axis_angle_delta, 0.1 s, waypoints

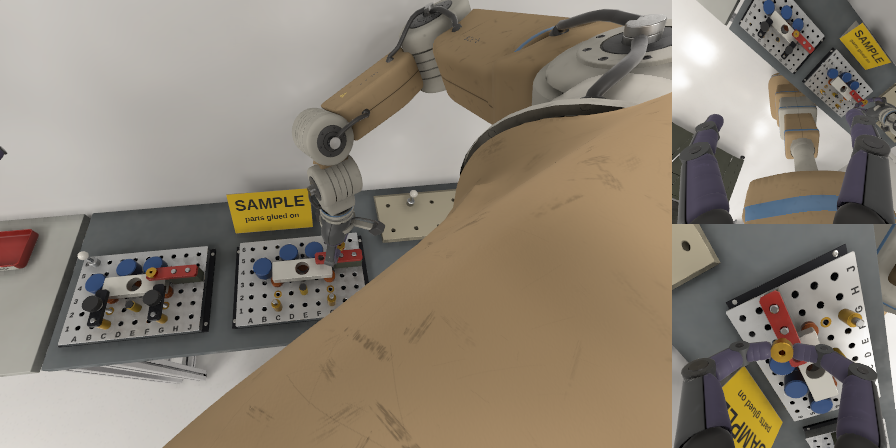R 245 -278 105, -4 -2 -100, -36 93 0, 16, tips 0 -19 130, 0 14 130. L 403 77 527, 0 0 -100, 0 -100 0, 126, tips 0 75 146, 0 -74 147. Base. Head -49 60. Camera 59 -52 722, 33 -37 -87, -75 -66 0

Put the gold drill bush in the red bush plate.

right position: 2.4 2.9 -1.0; rotation: 0.06 -0.21 0.97 9.7; gripper: 0.2; thumb: 0.0 0.5 -0.2; index: 0.0 -0.8 -0.3
left position: -0.1 -0.1 0.0; rotation: -0.96 -0.26 0.08 0.1
base: 0.0 0.0 0.0
head: 0.2 -0.1
